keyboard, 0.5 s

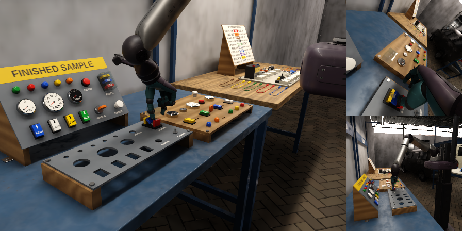R -39 283 824, 0 100 0, 58 0 82, 22, tips 14 21 125, 15 73 125, 6 43 74, -10 40 66, -21 39 59. Base. Camera 335, 1 33 94, 100 -4 0

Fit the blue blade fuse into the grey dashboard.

> r1 thumb 2 0 -1
